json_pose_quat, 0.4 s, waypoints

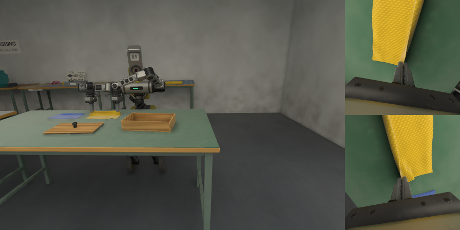R 330 -343 842, 6 -1 -100, 100 -6 6, 2. L 343 -117 842, 7 -1 -100, -100 5 -7, 2. Base. Camera 1834 407 1230, -96 -4 -28, -4 100 -3
{"right": {"position": [0.330, -0.343, 0.842], "rotation": [0.023, 0.729, 0.684, 0.021], "gripper": 0.002}, "left": {"position": [0.343, -0.117, 0.842], "rotation": [0.023, -0.690, 0.723, -0.028], "gripper": 0.002}, "base": [0.000, 0.000, 0.000]}

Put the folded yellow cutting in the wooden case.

{"right": {"position": [0.395, -0.339, 0.978], "rotation": [0.150, 0.713, 0.670, 0.145], "gripper": 0.000}, "left": {"position": [0.408, -0.113, 0.978], "rotation": [0.141, -0.674, 0.708, -0.155], "gripper": 0.000}}
